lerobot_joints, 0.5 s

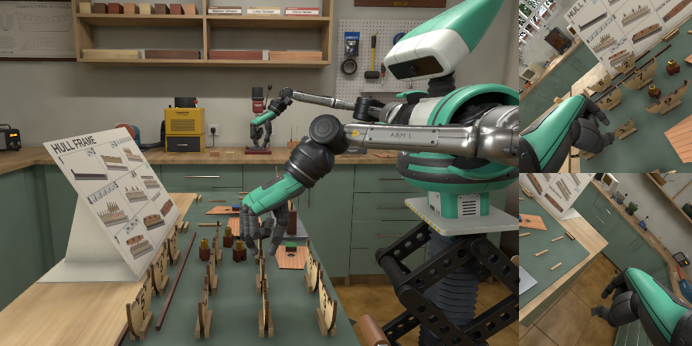R joints 127 78 -109 88 101 -63 -9, 547 -438 174, 0 0 -100, 96 28 0, 5, tips 15 33 124, 16 61 125, 6 43 74, -10 40 66, -22 39 60. L joints 64 93 -56 118 69 -59 39, 479 398 91, 0 0 -100, -99 -12 0, 5, tips 15 -32 124, 16 -61 125, 7 -43 74, -10 -41 66, -21 -40 59. Torso joints 241. Base. Camera 442 970 335, 8 -98 -19, -100 -8 1
{"right_j1.pos": 126.7, "right_j2.pos": 78.5, "right_j3.pos": -109.5, "right_j4.pos": 87.6, "right_j5.pos": 100.6, "right_j6.pos": -62.8, "right_j7.pos": -8.8, "right_grip.pos": 5, "right_thumb_x.pos": 14.8, "right_thumb_y.pos": 32.8, "right_thumb_z.pos": 124.1, "right_index_x.pos": 15.9, "right_index_y.pos": 61.3, "right_index_z.pos": 125.2, "right_middle_x.pos": 6.5, "right_middle_y.pos": 43.5, "right_middle_z.pos": 73.8, "right_ring_x.pos": -9.9, "right_ring_y.pos": 40.1, "right_ring_z.pos": 66.2, "right_little_x.pos": -21.5, "right_little_y.pos": 39.0, "right_little_z.pos": 59.7, "left_j1.pos": 64.0, "left_j2.pos": 92.8, "left_j3.pos": -56.1, "left_j4.pos": 118.0, "left_j5.pos": 69.0, "left_j6.pos": -59.3, "left_j7.pos": 39.0, "left_grip.pos": 5, "left_thumb_x.pos": 14.8, "left_thumb_y.pos": -32.3, "left_thumb_z.pos": 124.5, "left_index_x.pos": 15.6, "left_index_y.pos": -61.2, "left_index_z.pos": 125.5, "left_middle_x.pos": 6.5, "left_middle_y.pos": -43.4, "left_middle_z.pos": 74.3, "left_ring_x.pos": -10.2, "left_ring_y.pos": -40.5, "left_ring_z.pos": 65.7, "left_little_x.pos": -21.1, "left_little_y.pos": -39.6, "left_little_z.pos": 58.9, "t1.pos": 240.6, "forward.pos": 0.0, "left.pos": 0.0, "turn_left.pos": 0.0}

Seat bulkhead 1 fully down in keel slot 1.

{"right_j1.pos": 126.5, "right_j2.pos": 78.4, "right_j3.pos": -109.4, "right_j4.pos": 87.7, "right_j5.pos": 100.4, "right_j6.pos": -62.7, "right_j7.pos": -8.7, "right_grip.pos": 5, "right_thumb_x.pos": 15.2, "right_thumb_y.pos": 32.1, "right_thumb_z.pos": 124.1, "right_index_x.pos": 15.4, "right_index_y.pos": 61.0, "right_index_z.pos": 124.6, "right_middle_x.pos": 6.4, "right_middle_y.pos": 43.5, "right_middle_z.pos": 74.0, "right_ring_x.pos": -10.0, "right_ring_y.pos": 40.2, "right_ring_z.pos": 65.7, "right_little_x.pos": -21.4, "right_little_y.pos": 39.1, "right_little_z.pos": 59.7, "left_j1.pos": 63.4, "left_j2.pos": 92.8, "left_j3.pos": -56.7, "left_j4.pos": 117.6, "left_j5.pos": 68.3, "left_j6.pos": -58.2, "left_j7.pos": 39.1, "left_grip.pos": 5, "left_thumb_x.pos": 14.9, "left_thumb_y.pos": -32.4, "left_thumb_z.pos": 124.5, "left_index_x.pos": 15.2, "left_index_y.pos": -61.5, "left_index_z.pos": 125.5, "left_middle_x.pos": 6.5, "left_middle_y.pos": -43.4, "left_middle_z.pos": 74.5, "left_ring_x.pos": -10.2, "left_ring_y.pos": -40.5, "left_ring_z.pos": 65.5, "left_little_x.pos": -21.5, "left_little_y.pos": -39.7, "left_little_z.pos": 58.4, "t1.pos": 240.5, "forward.pos": 0.0, "left.pos": 0.2, "turn_left.pos": 0.0}
